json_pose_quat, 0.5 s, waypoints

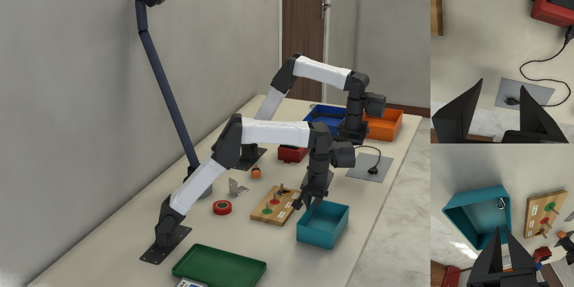R 432 -86 89, -14 31 -94, -99 -5 13, 13. L 398 295 111, -6 -1 -100, -3 100 -1, 75. Camera 860 -1421 975, -44 79 -43, 89 46 -5
{"right": {"position": [0.432, -0.086, 0.089], "rotation": [0.063, -0.705, 0.687, 0.163], "gripper": 0.013}, "left": {"position": [0.398, 0.295, 0.111], "rotation": [0.028, 0.015, -0.999, 0.006], "gripper": 0.075}}

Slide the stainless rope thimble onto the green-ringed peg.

{"right": {"position": [0.429, -0.088, 0.019], "rotation": [0.033, -0.698, 0.694, 0.172]}}
